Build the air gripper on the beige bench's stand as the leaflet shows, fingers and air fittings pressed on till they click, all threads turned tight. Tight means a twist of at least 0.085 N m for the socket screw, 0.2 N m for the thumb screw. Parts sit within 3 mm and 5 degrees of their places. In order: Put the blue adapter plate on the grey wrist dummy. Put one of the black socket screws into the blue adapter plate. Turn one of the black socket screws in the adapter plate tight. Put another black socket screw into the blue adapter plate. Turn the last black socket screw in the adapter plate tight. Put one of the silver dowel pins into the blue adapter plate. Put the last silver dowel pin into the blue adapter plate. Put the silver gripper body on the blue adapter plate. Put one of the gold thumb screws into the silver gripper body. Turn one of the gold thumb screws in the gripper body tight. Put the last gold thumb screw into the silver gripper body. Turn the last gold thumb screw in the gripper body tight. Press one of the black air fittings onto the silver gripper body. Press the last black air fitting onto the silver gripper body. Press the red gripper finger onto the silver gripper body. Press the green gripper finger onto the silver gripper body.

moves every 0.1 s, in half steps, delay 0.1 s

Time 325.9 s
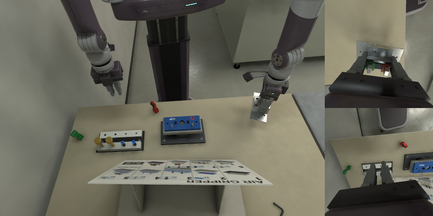C555 R442635367500600500599500511017e443509380 L579658360500600500539500592064e572534377

L409464476498538501500
L411464477501538502500
L412464476501538502500
L411464474500538500500
L411466474500538500500
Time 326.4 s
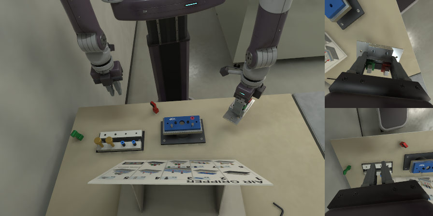C555 R442635367500600500599500511017e443509380 L556650353500600500569500573064e553526374

L411466474498538501500
L412470476498538501500
L411476477498538501500
L409486476500538500500
L408494474500538500500
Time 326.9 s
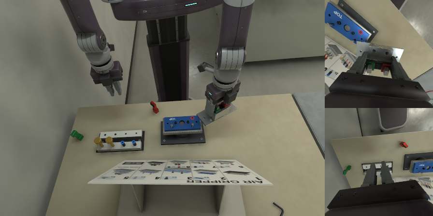C555 R442635367500600500599500511017e443509380 L532643347500600500589500545064e535522375

L407500473498538501500
L409502476498538501500
L421506479498536501500
L433506481498532501500
L457506487498522501500
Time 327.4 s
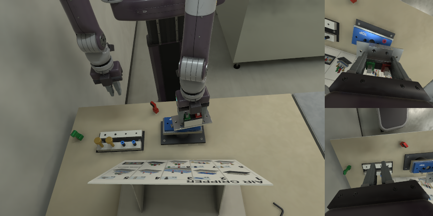C555 R442635367500600500599500511017e443509380 L509645340500600500599500512064e520529376

L476502494498514501500
hold
L498496501
hold
hold
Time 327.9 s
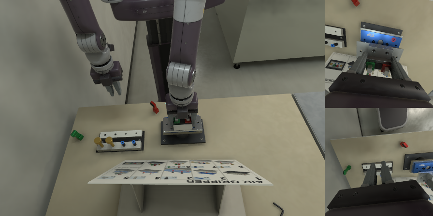C555 R442635367500600500599500511017e443509380 L502646338500600500600500500064e517532376

hold
hold
L504494502
hold
hold
L503494503
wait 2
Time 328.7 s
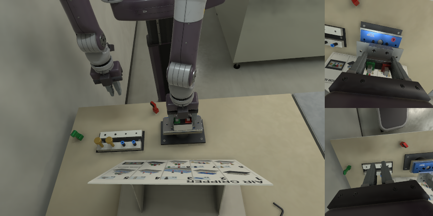C555 R442635367500600500599500511017e443509380 L503646338500600500600500500064e517532376

L502496517
L501496531
L499500535
L499502533
L502506520
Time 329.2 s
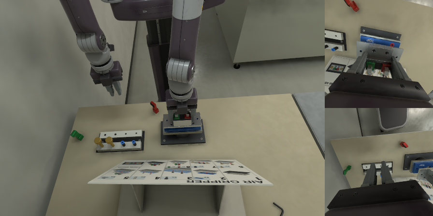C555 R442635367500600500599500511017e443509380 L502647343500600500600500500064e516530377

L502508509
L501506502
L501502502
hold
hold
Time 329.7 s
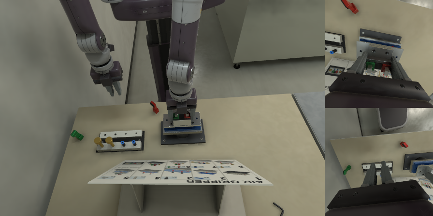C555 R442635367500600500599500511017e443509380 L502650344500600500600500500064e515532377

L503496503
L503496503
hold
hold
L501498502
L501504502
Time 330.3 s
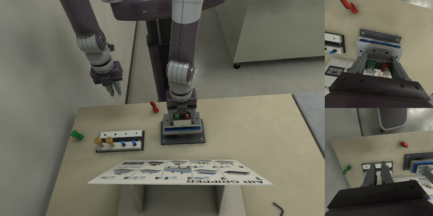C555 R442635367500600500599500511017e443509380 L502650344500600500600500500064e515532377

L501510504
L503512503
L501510502
L501506502
hold
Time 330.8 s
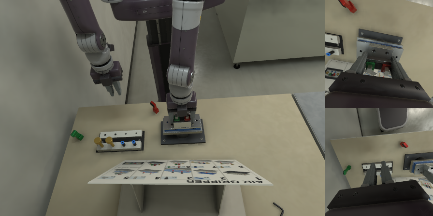C555 R442635367500600500599500511017e443509380 L502654344500600500600500500064e515535376

hold
L501500502498502501512
hold
L503500503500500500500
L503498503
hold
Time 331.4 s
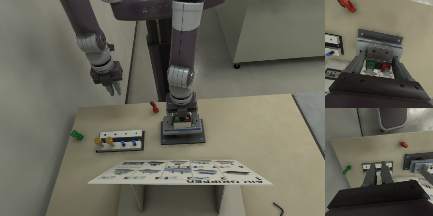C555 R442635367500600500599500511017e443509380 L502654344499600500600501500076e515536376

hold
R503490503 L501488504
R503482503 L501476504
R501480502 L501458502
R500482503500494500500 L505442503
R500488503500472500500 L517436507
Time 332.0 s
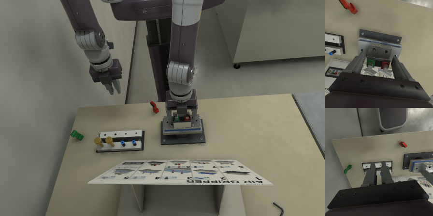C555 R442633367500600500599500511017e443507381 L502650345499600499600501500076e515532377

R503494503500446500500 L533440514
R503498503500418500500 L559454522
R503498503500398500500 L583468531
R503498503500390500500 L602480538
R503498500500388500500 L609488540
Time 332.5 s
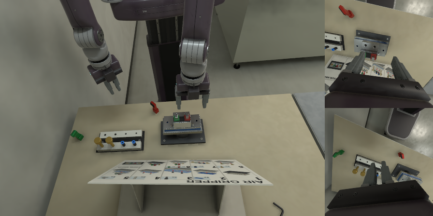C555 R442632367500600500578500563017e443506382 L514636349499600499600501500076e523517380

R501498502500388500500 L612494543
R501498502500392500500 L609496543
R500498503499406498500 L609498543
R500500500499426498500 L612500543
R498504491500456500500 L612500543500500497500
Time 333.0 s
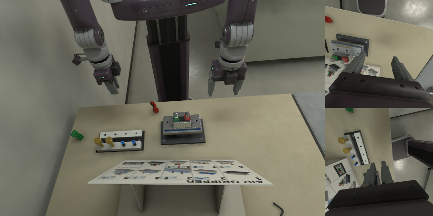C555 R442631367500600501492500600017e443506381 L542634359499600499600501500076e543511381

R494512478500478500505 L610500544
R487524458498484501500 L604498539
R480536438498482501511 L591500534
R476546420500476500500 L568500526
R472550413499474498505 L544500517
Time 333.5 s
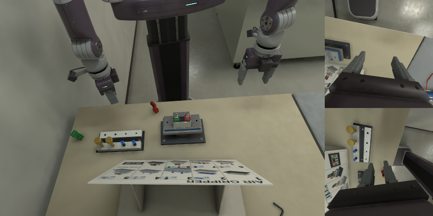C555 R440637358500600501464499593028e442512376 L569634369499600499600501500076e564509386

R470552412497472500500 L521500508
R472550413497472500503
R475546426498474501500 L500498503502500499500
R481540442497478500500
R488530465497484500500
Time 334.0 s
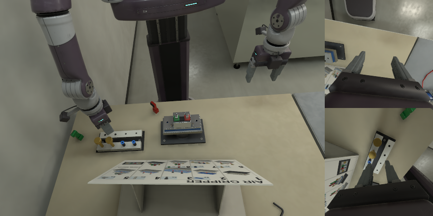C555 R433651335500600502442499581036e438531366 L575634371500600500600500500076e569510387

R494518484497490500500
R499508496
hold
R501498502498500501500
hold
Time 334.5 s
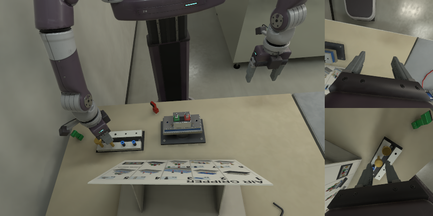C555 R431656330501600501435500576036e437538364 L575634371500600500600500500076e569510387

hold
hold
hold
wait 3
R500502503
R500506503500500500497
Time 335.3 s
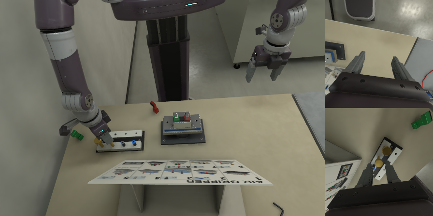C555 R432656330500600500435500576036e437538364 L575634371500600500600500500076e569510387

R500514503
R501520502
R501522502
R501518502
R500512503
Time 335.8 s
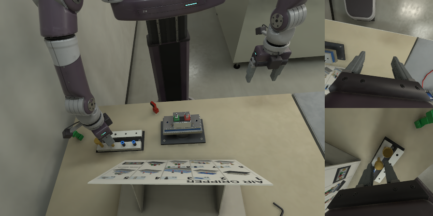C555 R432660330500600501435499576033e437542364 L575634371500600500600500500076e569510387

R498506501
hold
R500500503
R500498503498500501467
hold
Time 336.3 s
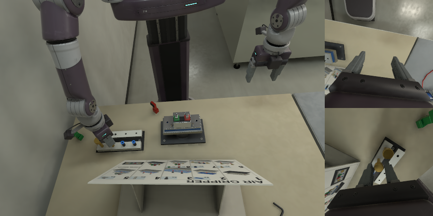C555 R432662330500600500435500576033e437544364 L575634371500600500600500500076e569510387

R501498502
hold
hold
hold
R500488503
R500476503
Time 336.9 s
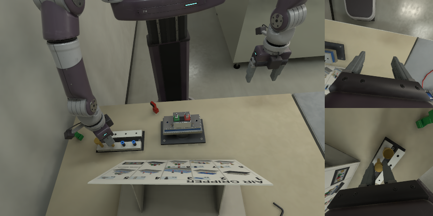C555 R432662330499600500435500576025e437544364 L575634371500600500600500500076e569510387

R498456501
R500438503
R501424502
R504420502
R514424504502494499500
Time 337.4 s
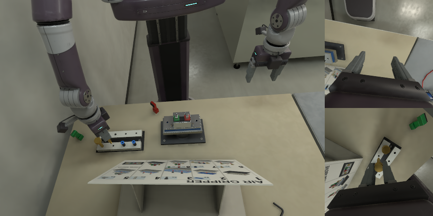C555 R432650330499600499435500576025e437532366 L575635371500600500600500500076e569510387

R529432506502486499500
R553444509502478499500
R576454514500470500500
R588460516500464500500 L500500503
R594462516502460499500
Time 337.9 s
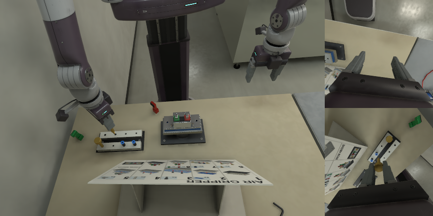C555 R442634332500600500424500565025e445518370 L575634371500600500600500500076e568510387

R595464518502460499500
R597464519502460499500
R595464518502460499500
R595464518500460497500
R595464518500460497500
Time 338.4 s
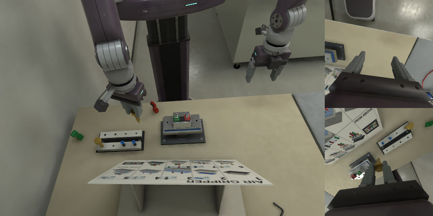C555 R467624336499600500406499534025e461510375 L575635371500600500600500500076e568510387

R595466518502460499500
R595474518500460500500
R597486519499460498500
R598498518500458497500
R598508518502460499500
